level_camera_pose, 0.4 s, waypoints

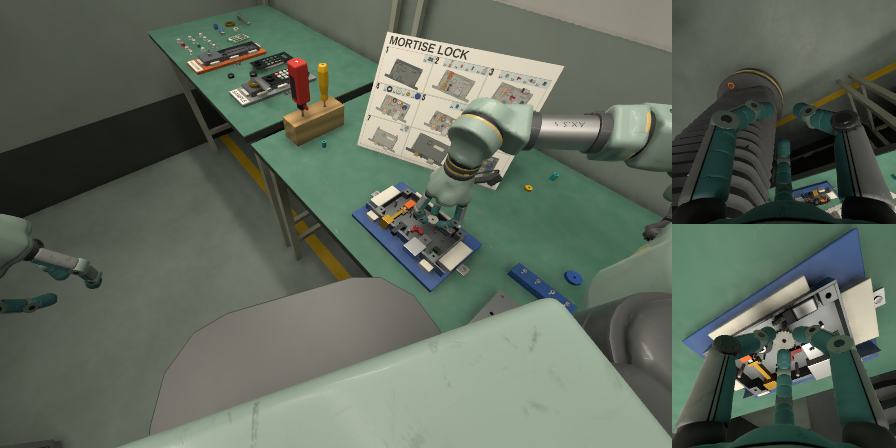R 230 490 359, 0 100 0, -37 0 -93, 23, tips 0 -19 148, 17 10 147, -17 10 147. L -411 369 146, 0 100 0, -59 0 81, 41, tips 0 21 147, 18 -11 147, -37 -22 146. Base. Camera 539, 0 82 57, 100 0 0
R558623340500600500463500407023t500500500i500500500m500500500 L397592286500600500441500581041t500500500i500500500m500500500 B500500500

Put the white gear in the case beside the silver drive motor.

R558623340500600503463503407007t500502499i498499499m501499499 L397592286500600500442500581041i501500500
